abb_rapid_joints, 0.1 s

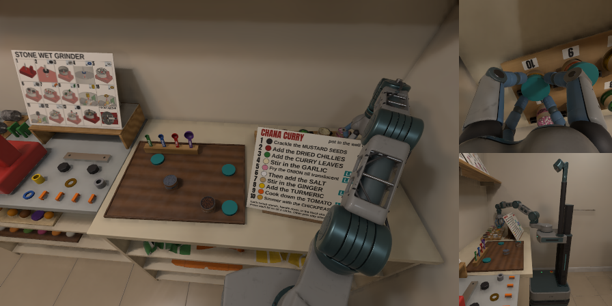R joints 28 -3 54 51 1 76 -60, 673 -300 932, -1 0 -100, 83 55 -1, 51, tips 0 -35 157, 35 0 157, 0 35 157, -35 0 157. Torso joints 595. Base. Head 5 48. Camera 18 170 1566, 67 6 -74, 9 -100 0
MoveAbsJ [28.2,-3.1,53.9,50.9,1.4,75.8,-59.9], vmax, fine, tool0;
g_MoveTo 50.8;
Set_thumb [0.0,-34.7,156.5];
Set_index [34.9,0.0,156.8];
Set_middle [0.0,35.1,156.7];
Set_ring [-35.0,0.0,156.6];
Set_torso [595.0];
Set_base [0.0,0.0,0.0];
Set_head [5.1,48.0];

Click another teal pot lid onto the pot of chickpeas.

MoveAbsJ [28.2,-3.1,54.0,50.9,1.4,75.7,-59.8], vmax, fine, tool0;
g_MoveTo 56.0;
Set_thumb [0.0,-38.2,156.6];
Set_index [38.5,0.0,156.9];
Set_middle [0.0,38.6,156.8];
Set_ring [-38.5,0.0,156.7];
Set_head [5.0,47.9];
